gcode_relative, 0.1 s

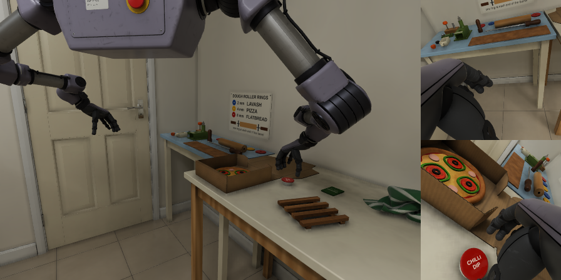R 389 -413 60, 1 1 -100, 71 71 1, 70, tips 15 4 124, 24 90 125, 5 90 125, -15 90 122, -37 88 109. L 399 401 175, -12 -33 -94, -94 35 0, 96, tips 15 12 123, 26 -105 124, 5 -106 125, -16 -106 122, -40 -102 103. Base. Camera -530 -288 370, 96 20 -22, 21 -98 2

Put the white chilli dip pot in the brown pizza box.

T1 G91 G1 X-0.1 Y0.2 Z-9.4 A0.0 B0.0 C0.0 S70.5
